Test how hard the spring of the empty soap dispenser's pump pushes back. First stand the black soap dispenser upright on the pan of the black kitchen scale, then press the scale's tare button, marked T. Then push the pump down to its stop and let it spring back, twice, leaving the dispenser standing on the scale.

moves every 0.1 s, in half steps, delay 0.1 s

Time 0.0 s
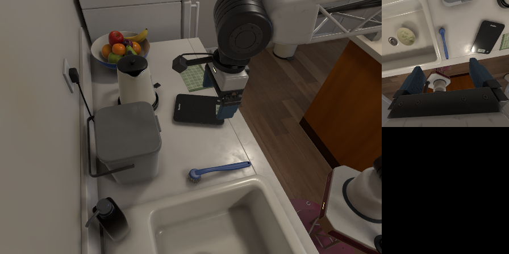C550 R520602357492600504473494596094e679529358

hold
R491508493498498502500
R477518483495494507500
R458534468492490513500
R444546456489488520500
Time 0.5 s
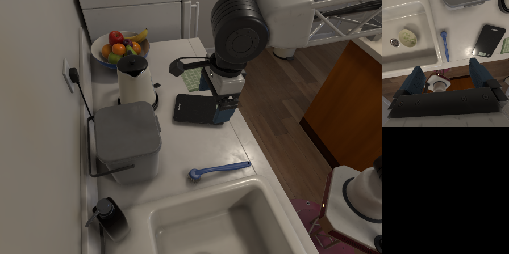C550 R517604354489599502470495595094e677529358

R433556450487486522500
R429556447486484525500
R428558445484484525500
R428558445484484525500
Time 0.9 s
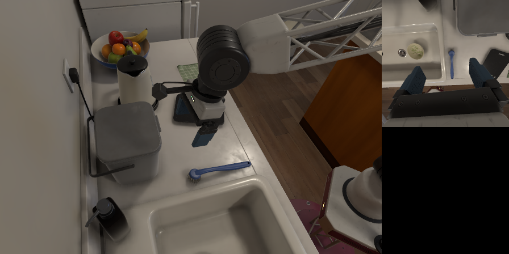C550 R503616343473596490461498592094e669531357

R428558445484484525500
R428556443484484525500
R428558445486484525500
R428556445486484527500
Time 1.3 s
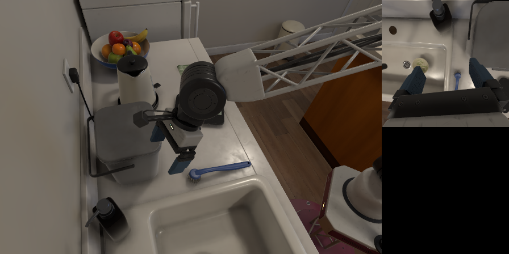C550 R488628331460588476450501587094e658535355

R431556446484484525500
R435554448485486523500
R447544458487488520500
R460532468490490516500
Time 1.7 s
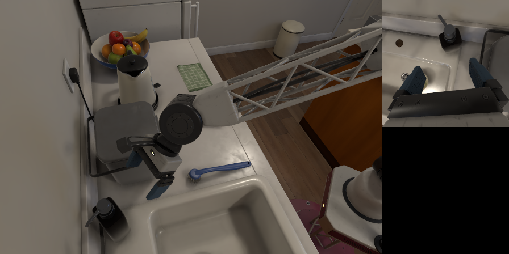C550 R474640320450578462441501581094e645541353

R477516483
R491506493499498504500
hold
R500500500
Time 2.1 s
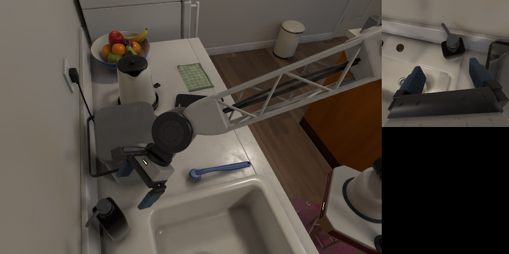C550 R470643316447573458438500578094e640545352

hold
R494510499
R484528499
R471550499500502500500
R461568498
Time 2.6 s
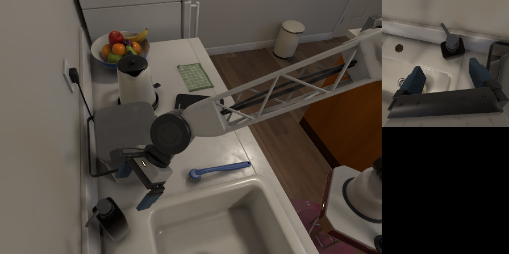C550 R468645316447573458438500578094e638546352

R455578495
R450582490498502500500
R453572483
R460560480
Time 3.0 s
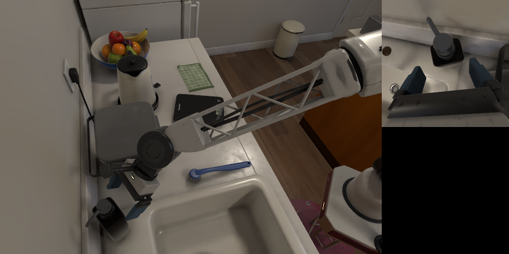C550 R459661315446573458439500579094e625554350

R471540482
R482524487
R489512492
R495506495
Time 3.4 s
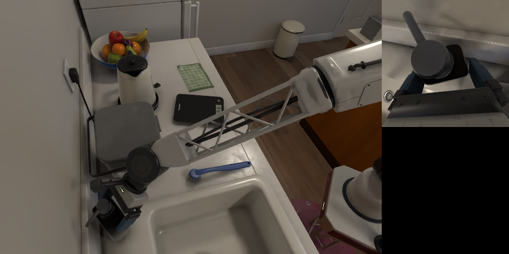C550 R452670311446573458439500580094e616560348

R498504498
hold
R500500500500500500480
hold
hold
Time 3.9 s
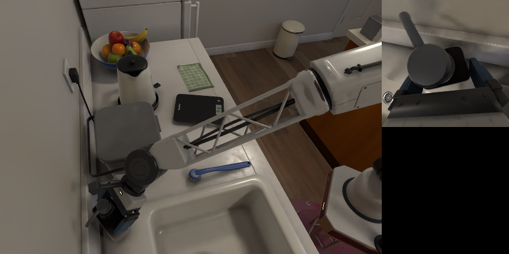C550 R452671311446573458439500580094e615560348

hold
hold
hold
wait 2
R507480503500502500500
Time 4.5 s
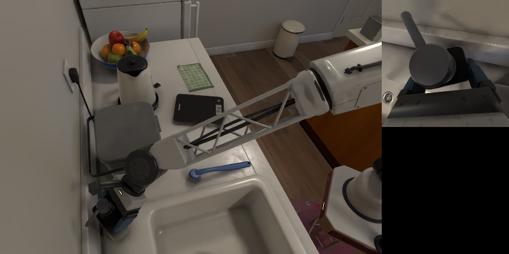C550 R452671311446573458439500580082e615560348

R515458508500506500500
R542440511500508500500
R571440513500510500500
R593454513500512500500
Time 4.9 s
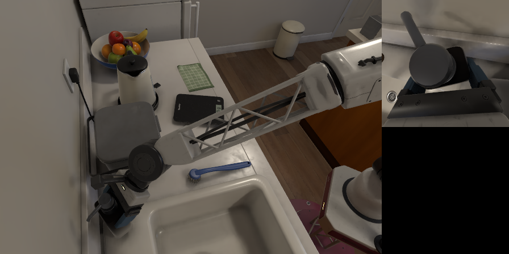C550 R456664312444573460442500582082e621556349

R604468514500512500500
R608478515500512500500
R608478517500512500500
R607480525500512500500
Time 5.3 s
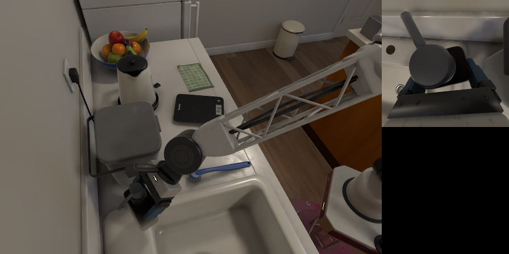C550 R477657315441573465450500586082e642545350

R605480536500512500500
R596484553500514500500
R586488569500514500500
R569492586500514498500
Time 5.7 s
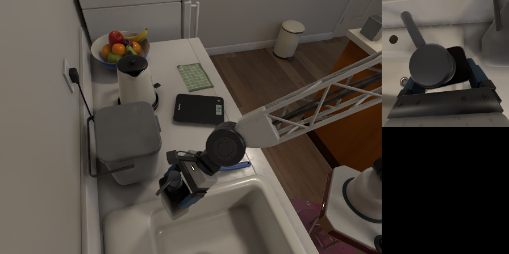C550 R498653323438573471458500591082e663537354

R552494599500514498500
R534500608500514500500
R520502612502514500500
R510504614502512500500
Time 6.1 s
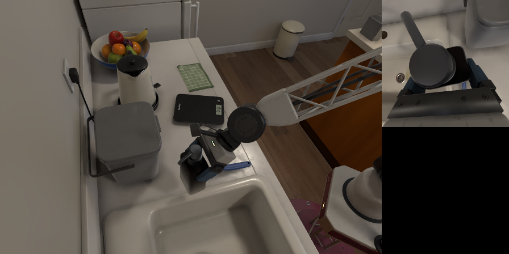C550 R510652343436573477467501594082e676534358

R509504616500512500500
R507506616500512500500
R507506616500512500500
R505506617500512502500
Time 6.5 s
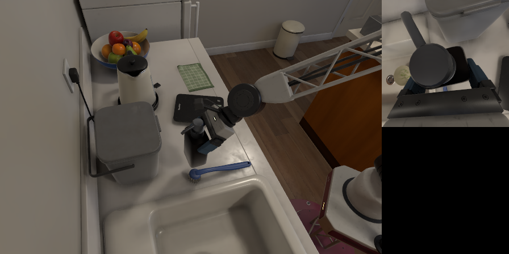C550 R512653367434573483475500597082e677534362

R505506617500512502500
R507506616500512500500
R506506614500512500500
R506506614502512500500
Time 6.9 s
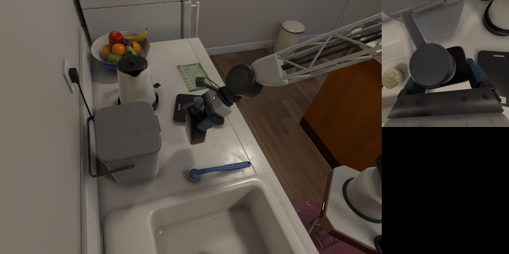C550 R513655391433573488484501599082e676536367

R507506616502512500500
R507504616500512500500
R506504614500512500500
R506510612500514500500
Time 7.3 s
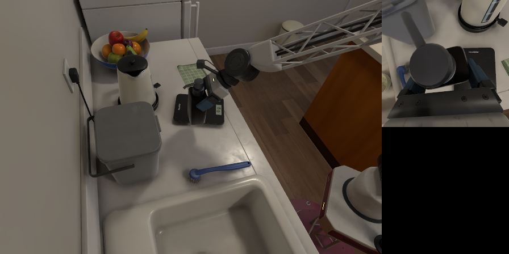C550 R514656415432573494492500600082e673537372

R505518607500512502500
R504534576500508502500e480524528
R503546544
R501540518502502500500
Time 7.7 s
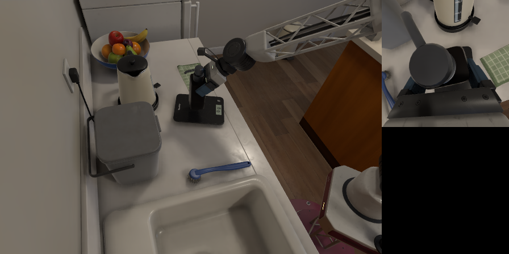C550 R515660436432573499500501600082e668540379

R501524506
R500510500
R500502500
hold
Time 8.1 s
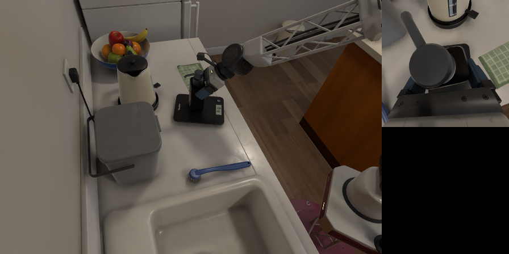C550 R515667439432573500500500600082e665543381

hold
R500502500
R500506500
R502508500
R502510500
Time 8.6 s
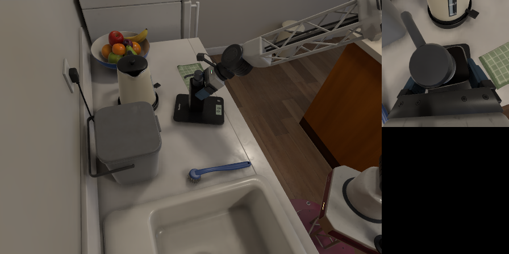C550 R515668439432573500500500600082e665543381

R500510500
R500508500
R500504500
R500504500
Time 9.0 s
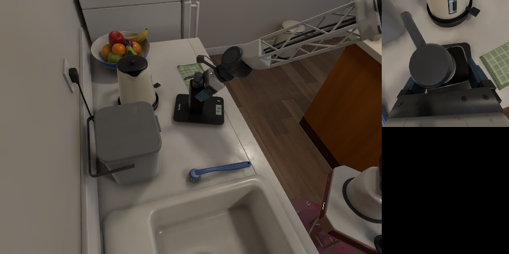C550 R515670439432573500500500600082e664544381

R500508500
R500498500
hold
R500498500500500500500
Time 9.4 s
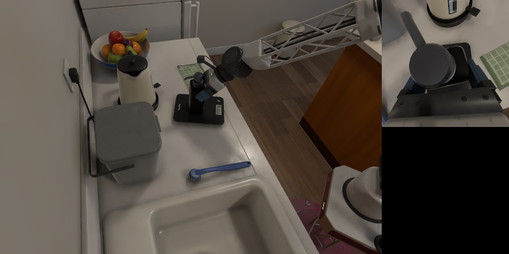C550 R515670439432573500500500600082e664544381

hold
hold
hold
R500500500500500500512
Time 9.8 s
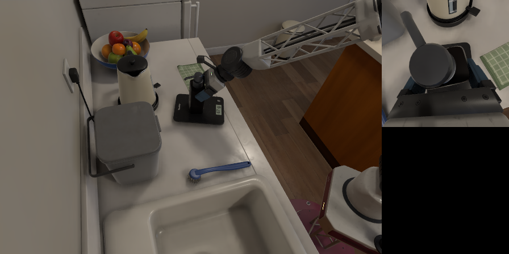C550 R515670439432573500500500600082e664544381

hold
hold
hold
hold
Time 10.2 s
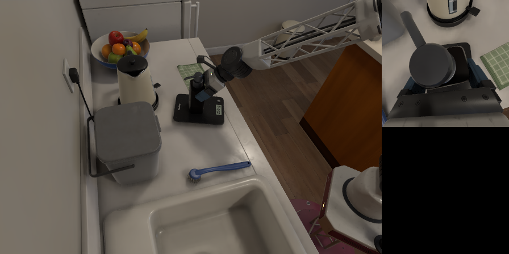C550 R515670439432573500500500600082e664544381

hold
hold
hold
hold
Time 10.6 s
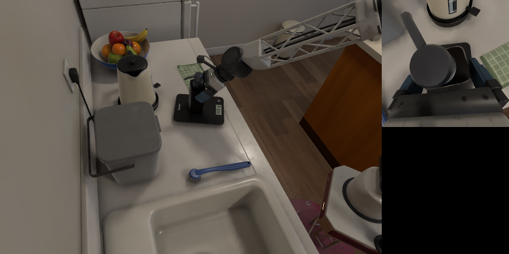C550 R515670439432573500500500600094e664544381

hold
R524498500
R551498500500500500460
R574504508500502500460
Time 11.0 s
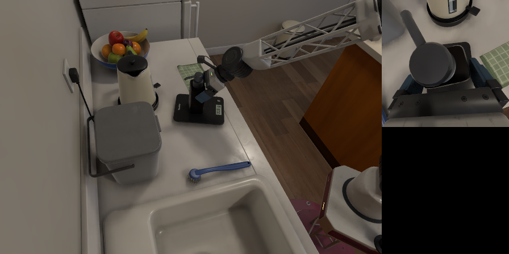C550 R517670439432573500500500600094e665544381

R586518518500502500460
R577540538500502502500
R557558554500502502500
R536568549500502502500
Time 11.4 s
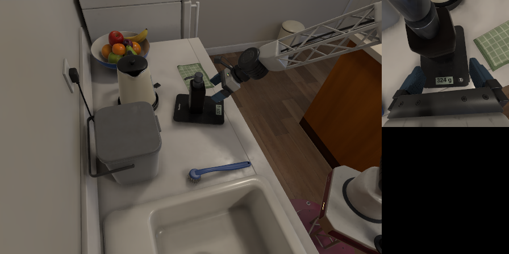C550 R533673443431572501502500600094e676544379

R519560531500502502500
R508546513500502500460
R503526504500502500460
R500512500500500500465
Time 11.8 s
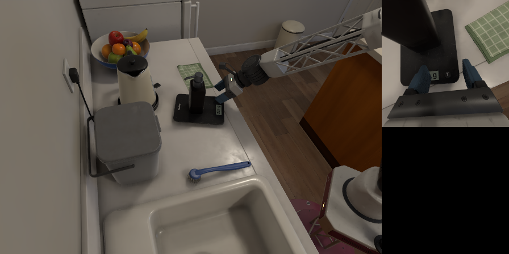C550 R538686451430572502503500600062e673550383

hold
R500500500
hold
R500500500500500500474
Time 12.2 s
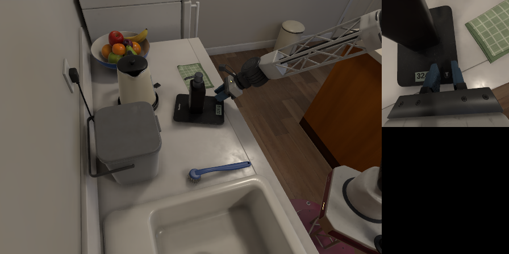C550 R538687451430572502503500600027e673551383

R500504500
R498510500
R498512500
R498510500
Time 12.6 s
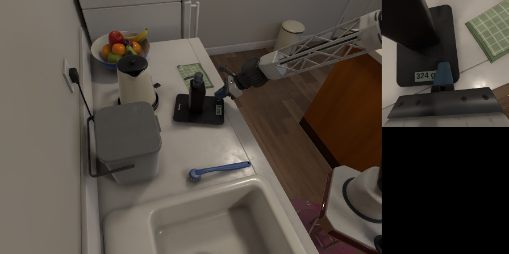C550 R538688451430572502503500600000e672552383

R498510500
R500510498
R500510498
R500508500
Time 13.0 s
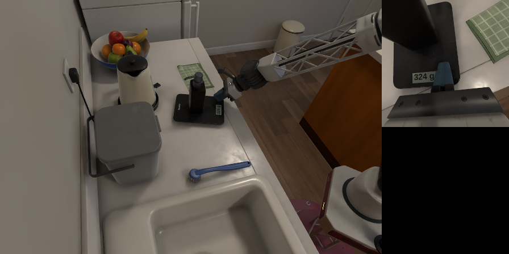C550 R538690450430572502503500600000e671553384

R500506500
R500506500
R500508500
R500500500
hold
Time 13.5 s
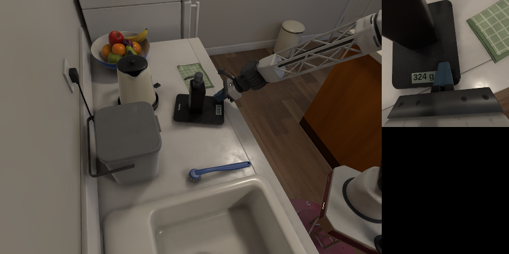C550 R538691450430572502503500600000e671553384

hold
hold
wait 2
R500494500
R500486500
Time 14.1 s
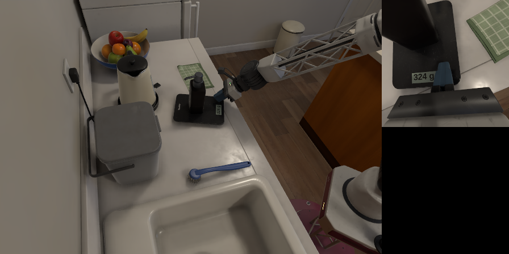C550 R538691450430572502503500600000e671553384

R500476500
R500472500
R500480502
R500494500
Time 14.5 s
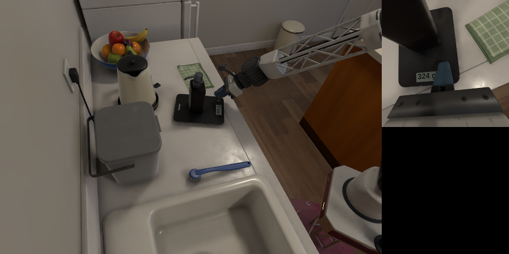C550 R538686450430572502503500600000e673551383

hold
hold
R493478497
R485452494
R476426490
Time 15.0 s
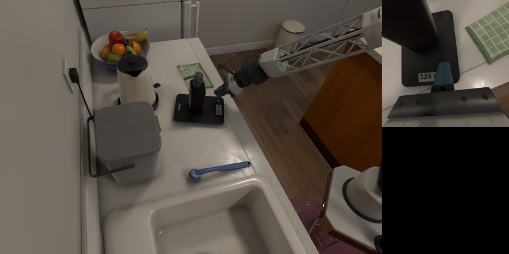C550 R537682450430572502503500600000e673549382

R469410485500500502500
R467400483500498502500
R465400485
R463398486
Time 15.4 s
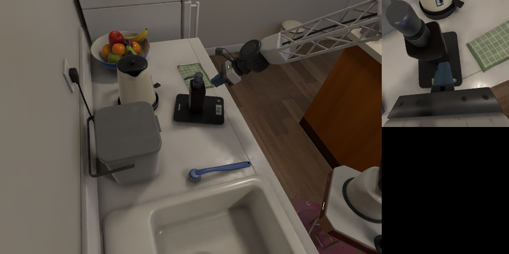C550 R531664447430571501502500600000e676542379

R461400482500498502500
R450410478
R440422477
R440458477
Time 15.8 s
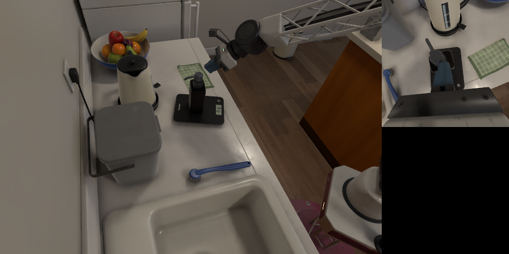C550 R521644443429571501501500600000e678536376

R448490480
R465514485
R483512493
R496508499
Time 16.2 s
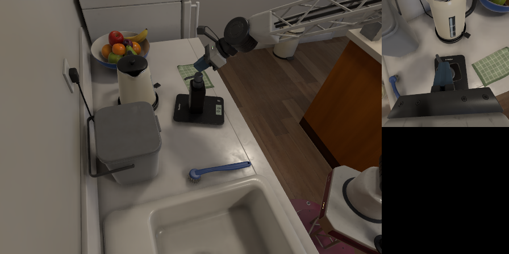C550 R512642439429571501501500600000e673536377

hold
hold
R500502500
hold
hold
